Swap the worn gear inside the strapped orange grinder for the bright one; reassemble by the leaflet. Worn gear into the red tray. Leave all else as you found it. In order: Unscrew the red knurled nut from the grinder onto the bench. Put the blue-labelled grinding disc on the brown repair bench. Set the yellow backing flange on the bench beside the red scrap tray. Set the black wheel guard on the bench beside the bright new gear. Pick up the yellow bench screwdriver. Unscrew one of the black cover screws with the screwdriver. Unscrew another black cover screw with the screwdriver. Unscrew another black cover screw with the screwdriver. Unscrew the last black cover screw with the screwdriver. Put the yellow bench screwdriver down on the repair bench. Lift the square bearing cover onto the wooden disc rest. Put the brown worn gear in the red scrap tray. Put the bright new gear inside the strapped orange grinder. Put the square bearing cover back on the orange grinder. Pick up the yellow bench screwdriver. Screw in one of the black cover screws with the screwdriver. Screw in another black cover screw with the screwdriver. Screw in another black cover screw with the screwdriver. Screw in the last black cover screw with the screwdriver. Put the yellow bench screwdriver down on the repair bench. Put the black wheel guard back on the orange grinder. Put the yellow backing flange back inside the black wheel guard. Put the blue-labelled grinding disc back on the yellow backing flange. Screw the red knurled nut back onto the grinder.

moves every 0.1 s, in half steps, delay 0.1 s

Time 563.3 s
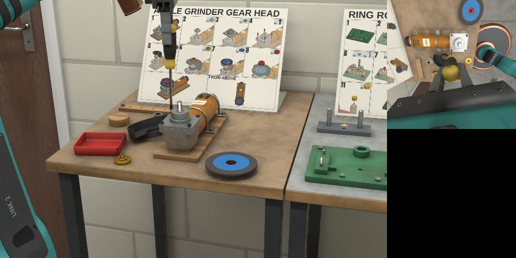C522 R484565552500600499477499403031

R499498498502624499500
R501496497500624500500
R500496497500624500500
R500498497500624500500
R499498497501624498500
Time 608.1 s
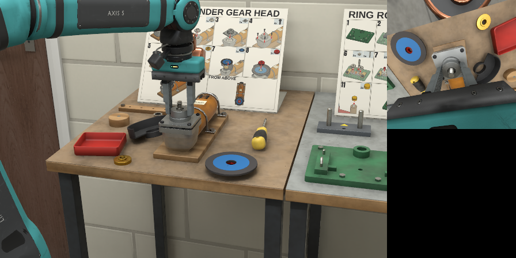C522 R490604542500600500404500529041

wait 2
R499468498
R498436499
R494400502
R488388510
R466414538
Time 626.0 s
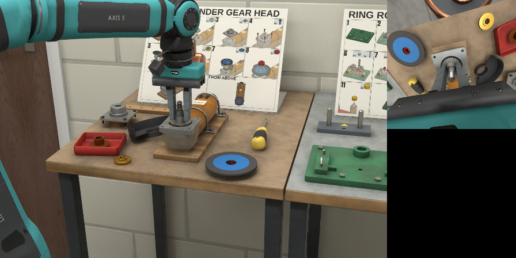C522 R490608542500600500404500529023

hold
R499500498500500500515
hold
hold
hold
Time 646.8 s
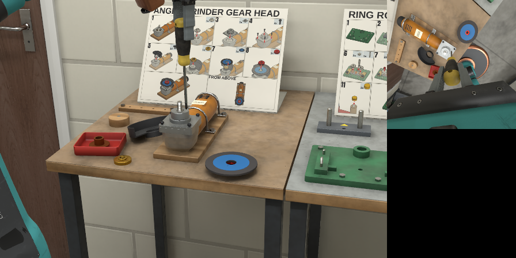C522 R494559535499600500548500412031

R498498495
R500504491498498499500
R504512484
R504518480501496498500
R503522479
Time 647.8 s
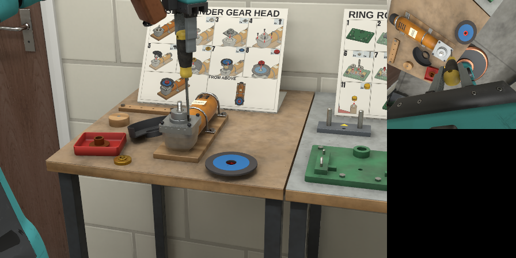C522 R495565531500600500550500413031

R498506499500590500500
R498504499499622502500
R498502499499634502500
R498502498500638502500
R498502498500638502500
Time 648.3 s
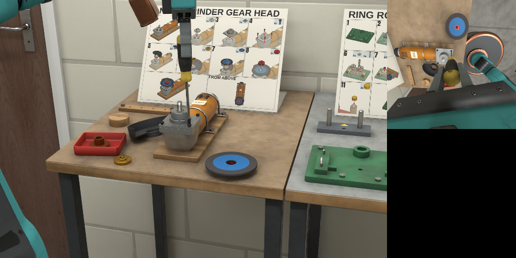C522 R495567532501600500478500402031

R497502499501638502500
R499502498501638502500
R499502499501638501500
R498502499502638501500
R498502499500638500500
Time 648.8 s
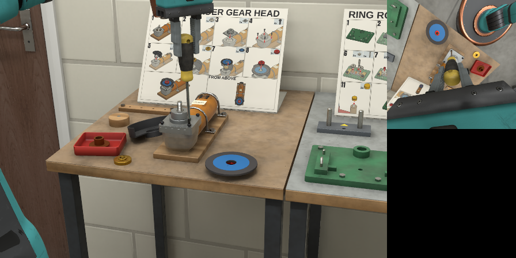C522 R495567532500600500405500470031

R498502500500638500500
R500502500500638500500
R500502498500638500500
R499502498500638500500
R499502498500638500500
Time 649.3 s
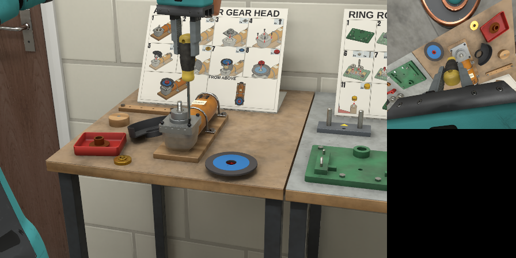C522 R495567532500600500426500567031

R500502497500638500500
R501502498500638500500
R501502498500638500500
R500502498500638500500
R500502498500638500500
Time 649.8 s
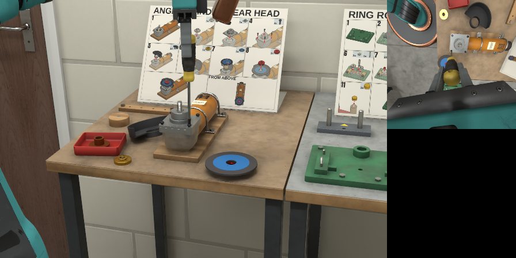C522 R495567532500600500521500598031

R499502498500638500500
R499502498500638500500
R500502497500638500500
R500502497500640500500
R499502497500640500500
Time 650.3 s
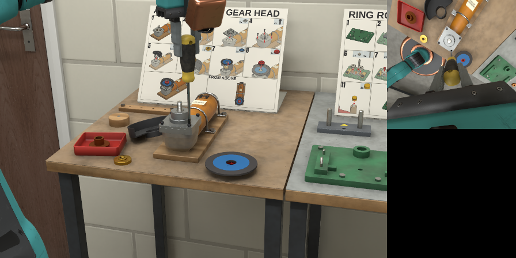C522 R495567532500600500595500532031

R498502498500638500500
R500502498500630502500
R500502498500592502500
hold
hold
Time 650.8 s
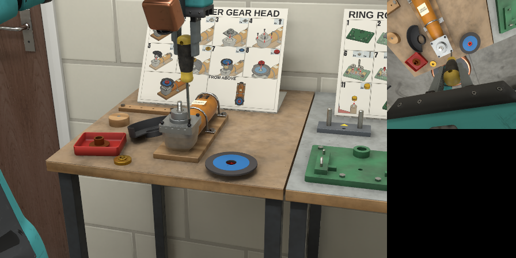C522 R495567532500600500584500445031

hold
hold
R499494498500486500500
R500488497500464500500
R501486497500428500500
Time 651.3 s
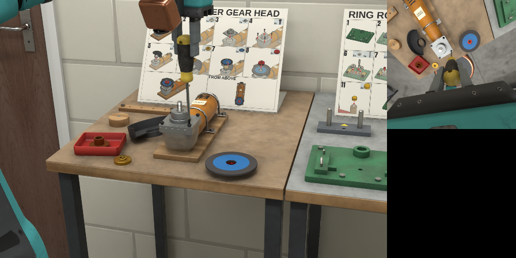C522 R495566532500600500586500450031

R501490497500394500500
R499494498500374500500
R500496498500366500500
R500496498500364500500
R500498498500364500500
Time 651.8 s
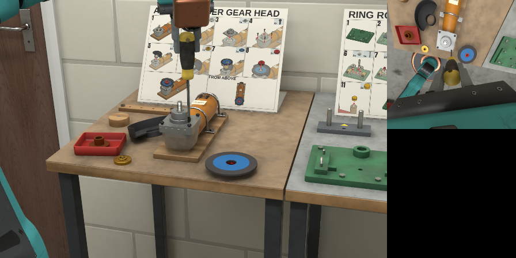C522 R495565532500600500593500537031

R498498499500362500500
R498498499501362498500
R499498499501362499500
R499498498502364499500
R497498499500364500500
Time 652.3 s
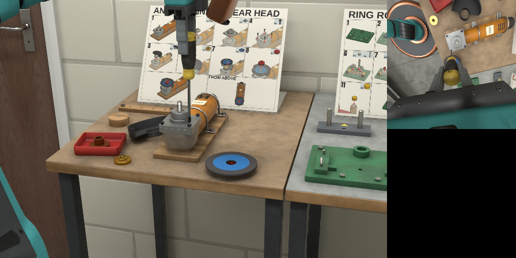C522 R495565532500600500515500599031

R498496498500364500500
R498496498500362500500
R499498498500362500500
R499498497502362501500
R497498497502364501500
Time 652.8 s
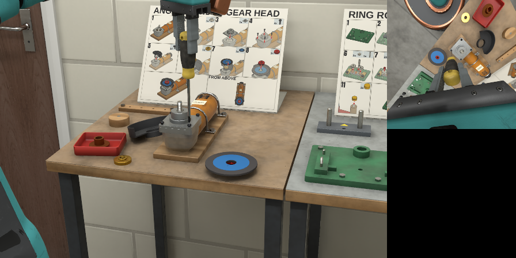C522 R495565532500600500422500563031

R497498497501364502500
R498498496500364500500
R499498498500362500500
R500498498500362500500
R500498498500362500500
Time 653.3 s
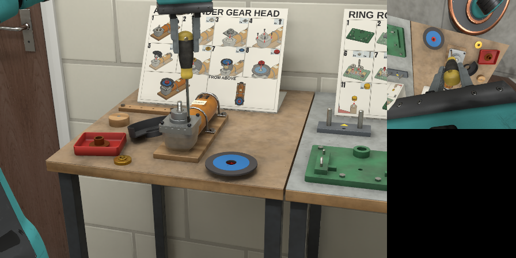C522 R495565532500600500407500464031

R500498496500370500500
R499506497500410500500
R500512497500462500500
R499512498500532500500
R499506498500588500500
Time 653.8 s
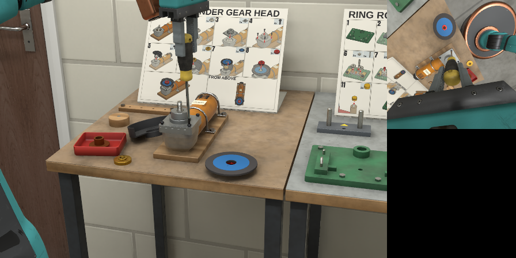C522 R495567532500600500438500422031

R499502498501622502500
R499502499501634501500
R498502499502638501500
R498502499500638500500
R500502500500640500500
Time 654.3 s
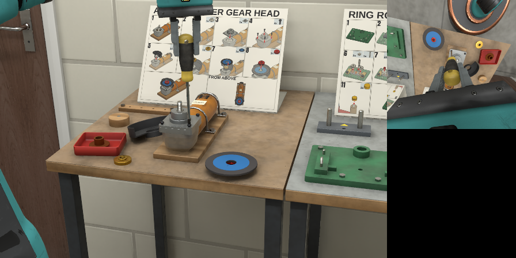C522 R495567532500600500400500507031

R500502498500640502500
R499502498502640501500
R499502498502638499500
R499502498500638500500
R501502498500638500500
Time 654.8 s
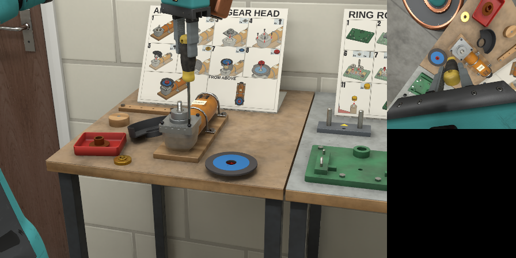C522 R495567532500600500456500590031

R501502498500640500500
R500502498500640500500
R500502498500640500500
R500502498500638500500
R498502496500638500500
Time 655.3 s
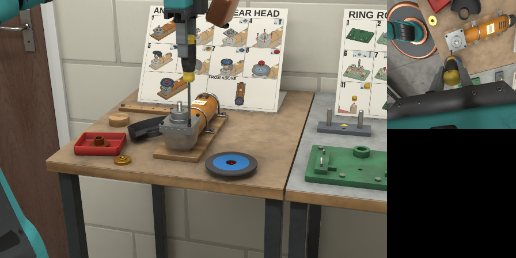C522 R495567532500600500556500583031

R499502496500640500500
R500502497500640500500
R499502497500640500500
R499502497499638502500
R498502498500632500500
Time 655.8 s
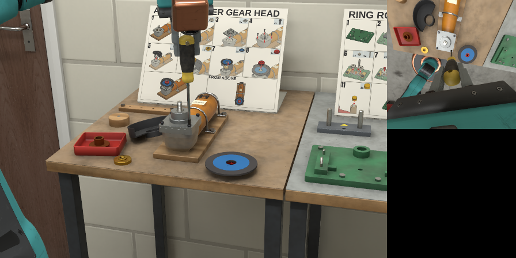C522 R495567531500600500600500493031

R500502498500592502500
R499502498501548502500
hold
hold
R498502496500502500500
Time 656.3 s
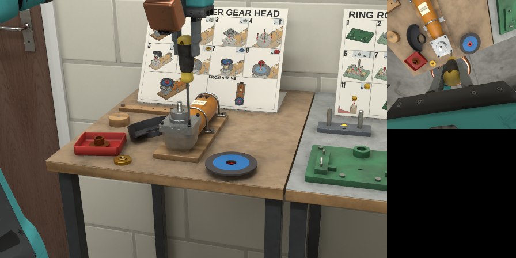C522 R495567531500600500589500455031

hold
hold
R499494498500486500500
R499486498500464500500
R499486498500428500500
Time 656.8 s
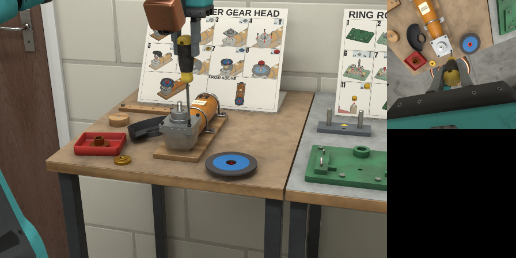C522 R495566532500600500592500462031

R501490497500394500500
R501496498500374500500
R500496498500366500500
R500496498500364500500
R498498499500362500500
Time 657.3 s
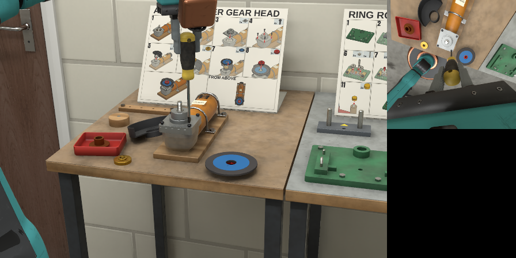C522 R495565532500600500587500549031

R498498499500362500500
R498498499501362498500
R499496498502364499500
R499498498502364499500
R498498498500364500500
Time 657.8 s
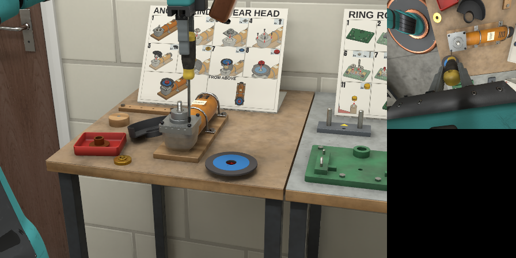C522 R495565532500600500501500600031

R498498498500362500500
R498498498500362500500
R499498497502362501500
R500498497502364501500
R497498497500364500500
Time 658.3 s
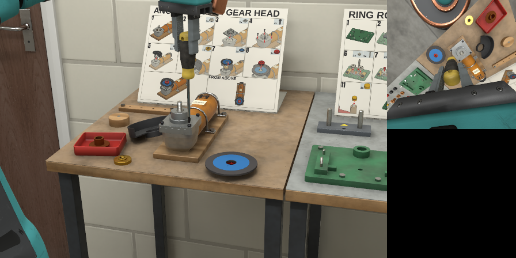C522 R495565532500600500414500551031

R498498497500364500500
R499496496500362500500
R500496498500362500500
R500498498500362500500
R499498498500362500500
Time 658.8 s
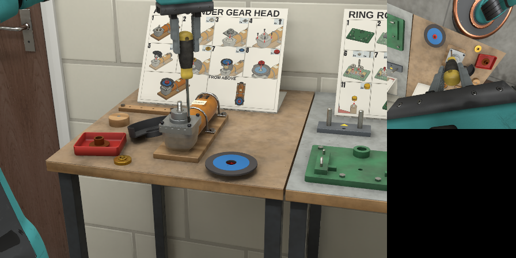C522 R495565532500600500413500452031

R499500497500370500500
R500506497500410500500
R500512497500462500500
R499512498498532501500
R499506498500588500500
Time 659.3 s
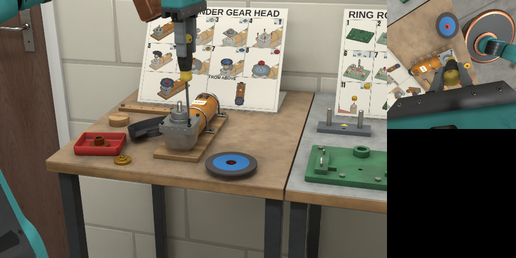C522 R495567531500600500449500414031

R499502498501622502500
R499502498501634502500
R498502499502638501500
R498502499500638500500
R498502499500640500500
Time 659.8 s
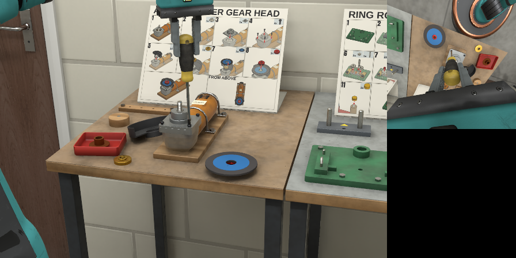C522 R495567532500600500400500493031

R500502498500640500500
R500502498502640502500
R499502498501638502500
R499502498500638500500
R499502499500638500500
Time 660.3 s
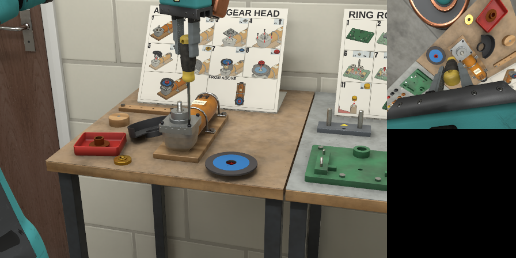C522 R495567532500600500444500583031

R499502497500640500500
R499502497500640500500
R500502498500640500500
R500502498500638500500
R500502498500638500500
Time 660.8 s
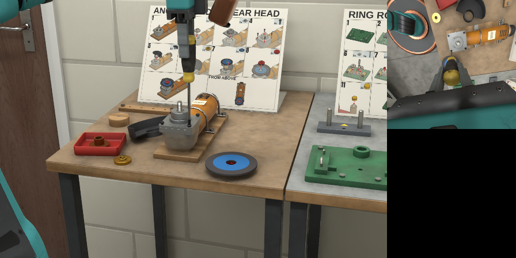C522 R495567532500600500544500590031

R499502498500640500500
R500502497500640500500
R500502497500640500500
R499502497500638500500
R499502498500632500500
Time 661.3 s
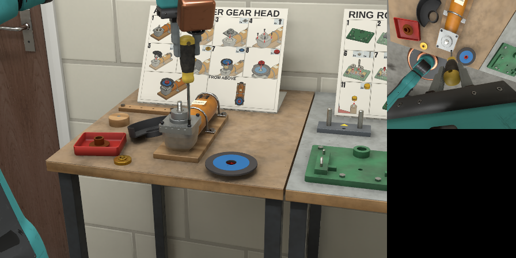C522 R495567532500600500600500507031

R500502498500592500500
R500502498500548502500
hold
hold
R499502496500502500500
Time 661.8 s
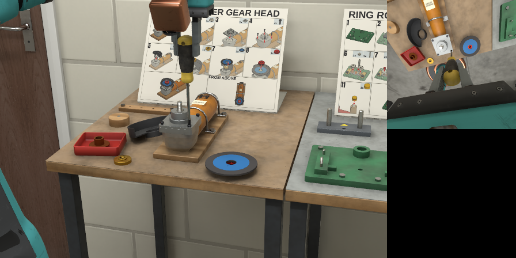C522 R495567532500600500595500468031

hold
hold
R499494498500486500500
R499486498500464500500
R499486498500428500500
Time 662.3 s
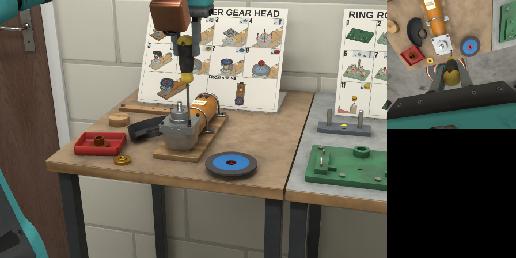C522 R495567532500600500597500475031

R500490498500394500500
R500496498500374500500
R500496498500366500500
R500496498500364500500
R499498497500362500500
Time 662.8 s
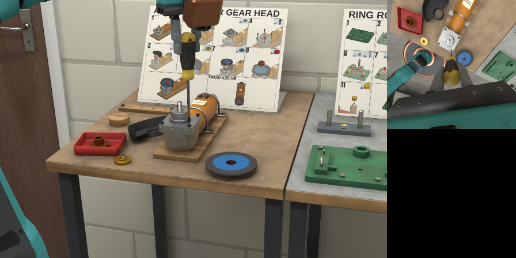C522 R495565532500600500579500561031

R498498499500362500500
R499498498502362499500
R499498498502364499500
R498498499502364499500
R498498498500364500500
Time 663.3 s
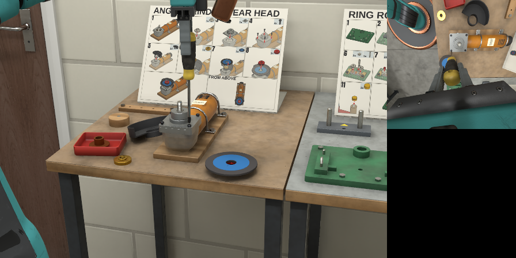C522 R495566532500600500487500599031

R498496498500362500500
R499496497500362500500
R498498499502362501500
R499498499501364501500
R499498498500364500500
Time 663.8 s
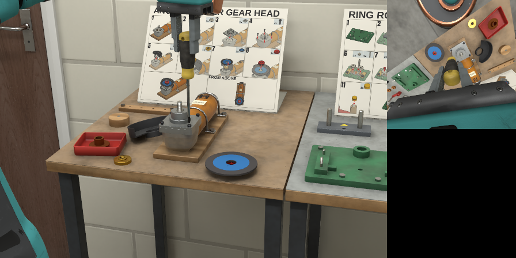C522 R495566532500600500408500539031

R498498496500364500500
R499498496500362500500
R500498496500362500500
R498498498500362500500
R499498497500364500500
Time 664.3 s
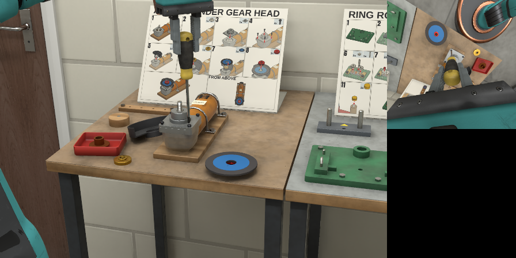C522 R495566532500600500420500440031

R500498497500370500500
R500506497498410501500
R501512497498460501500
R499512498500532500500
R499506498500588500500
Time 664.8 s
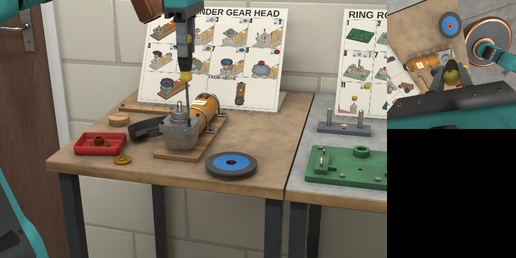C522 R495567532500600500462500408031

R497502499500622500500
R499502498501634502500
R499502499501638501500
R498502499502638501500
R498502499500640500500
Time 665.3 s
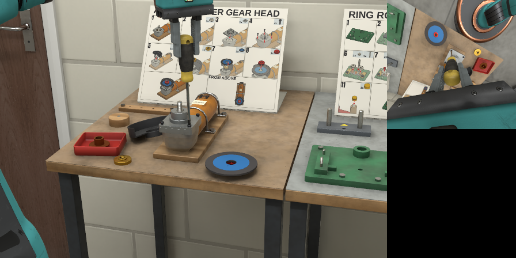C522 R495567532500600500402500479031

R498502498500640500500
R500502498500640500500
R500502498500638502500
R499502498501638502500
R499502498500638500500
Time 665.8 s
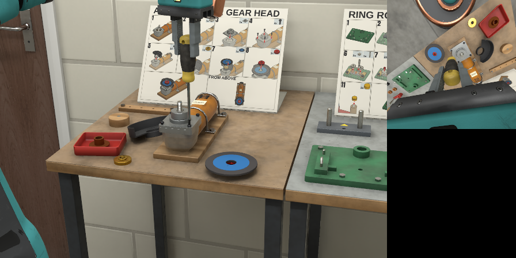C522 R495567532500600500433500574031

R499502499500640500500
R499502497500640500500
R499502497500638500500
R500502498500638500500
R500502498500638500500
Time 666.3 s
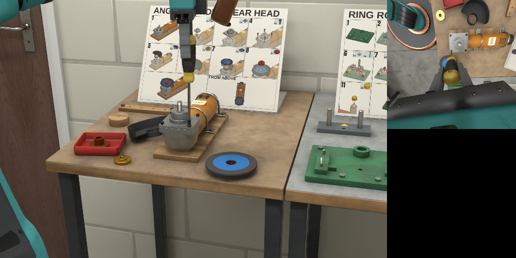C522 R495567532500600500531500595031

R499502498500640500500
R499502498500640500500
R500502497500640500500
R500502497502638501500
R499502497502630501500
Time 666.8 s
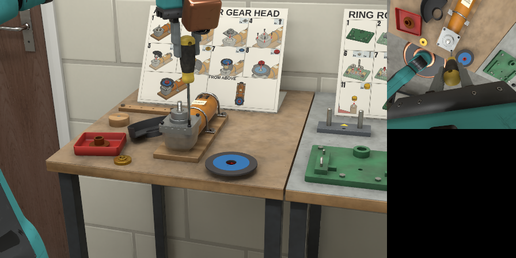C522 R495567532500600500598500521031

R498502498500592500500
R500502498500548500500
hold
hold
hold
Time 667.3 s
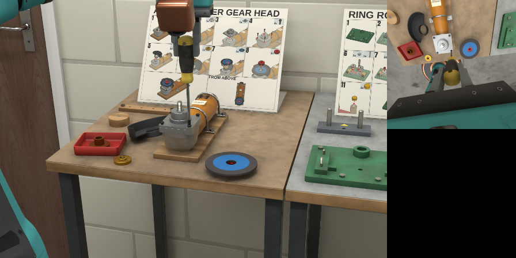C522 R495567531500600500598500481031

R500494498500486500500
R500486498500466500500
R500486498500428500500
R500490498500394500500
R500496498500372500500
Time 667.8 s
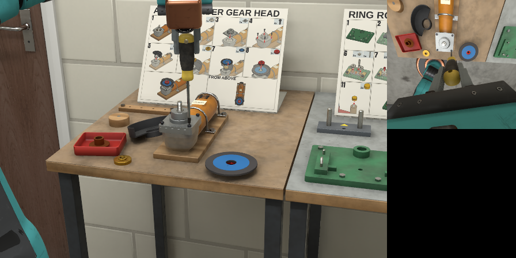C522 R495566532500600500598500518031

R500496498500366500500
R499496497500364500500
R498498499500364500500
R499498499500362500500
R499498498502362499500
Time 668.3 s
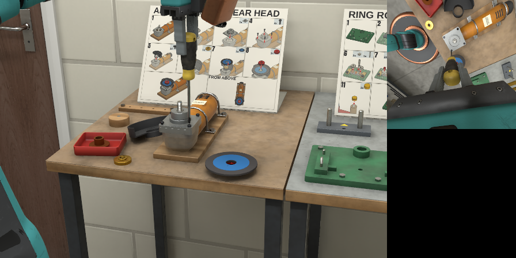C522 R495566532500600499535501594031

R499498498502362499500
R498498498502364500500
R498498498500364500500
R499498498500364500500
R497496496500362500500
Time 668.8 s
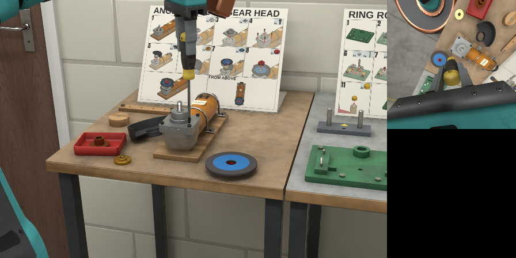C522 R495566532500600500437500577031

R497496497502362501500
R497498497501362502500
R499498498500364500500
R499498498500364500500
R500498498500364500500
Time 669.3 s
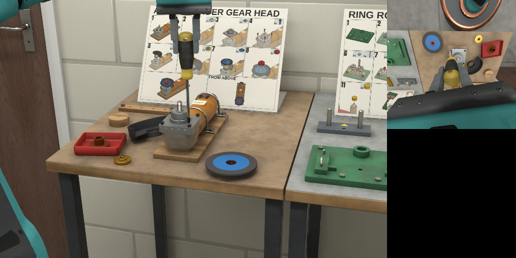C522 R495566532500600500401500484031

R501498496500362500500
R500498496500362500500
R499498497500362500500
R500498497500370500500
R499506498500410500500
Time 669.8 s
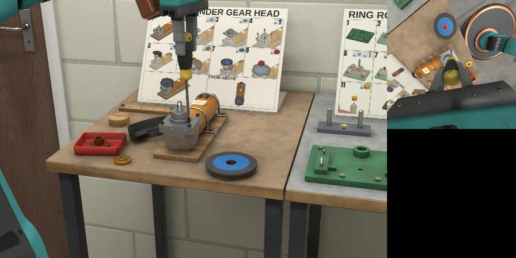C522 R495566532500600500464500407031

R499512498498462501500
R500512498498532500500
R500506498500586500500
R498502499500622500500
R497502499500636500500
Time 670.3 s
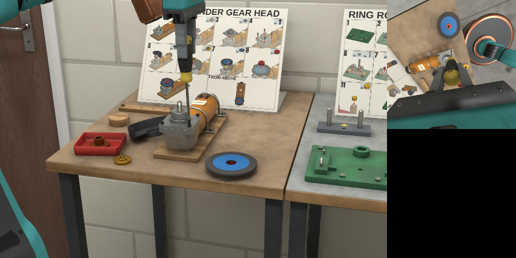C522 R495567532500600500444500417031

R499502498501638502500
R499502499501638501500
R499502497502638501500
R498502499500640500500
R498502498500640500500
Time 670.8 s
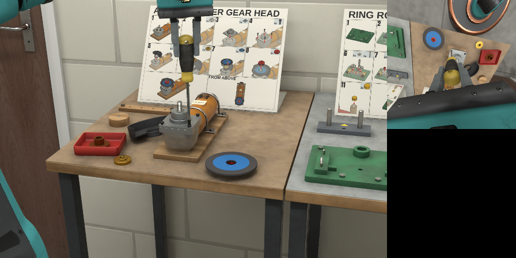C522 R495567532500600500400500507031

R500502498500640500500
R499502498501640502500
R499502498501640502500
R499502498500638500500
R498502499500638500500
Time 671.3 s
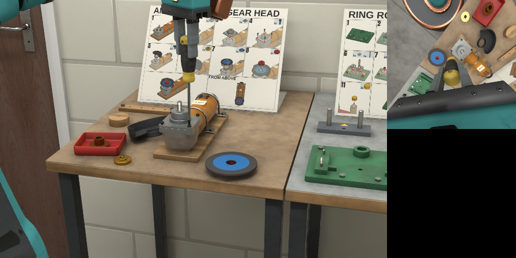C522 R495567532500600500456500590031

R499502497500640500500
R500502498500640500500
R500502498500640500500
R500502498500638500500
R499502498500638500500
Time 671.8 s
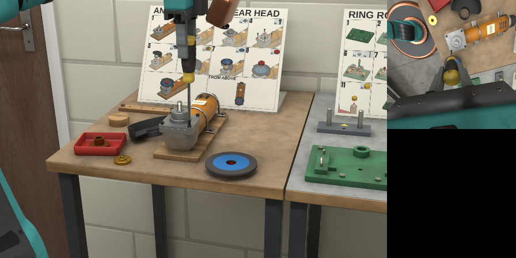C522 R495567532500600500555500583031

R501502497500640500500
R500502497500640500500
R499502497500632500500
R499502497500592500500
R498502498500548500500
